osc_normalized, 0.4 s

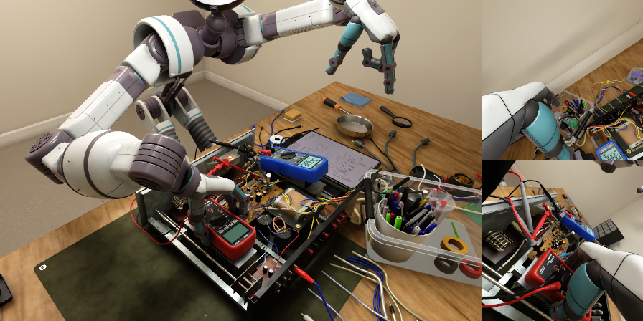R 698 -482 107, 30 -2 -95, 3 100 -1, 73, tips 22 13 153, 30 105 155, 6 106 154. L 789 -134 408, 0 0 -100, -100 0 0, 85, tips 22 14 152, 22 -129 153, 8 -54 93. Camera 1039 -831 667, -52 61 -60, 74 67 5

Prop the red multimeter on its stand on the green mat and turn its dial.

[-0.023, -0.055, 0.137, 0.009, 0.001, 0.000, 0.03, 0.000, 0.000, 0.000, 0.000, 0.000, 0.000, 0.000, 0.000, 0.000, -0.139, -0.083, -0.001, -0.119, -0.049, -0.032, -0.23, 0.000, -0.041, 0.006, -0.005, 0.090, 0.011, 0.000, 0.000, 0.000]
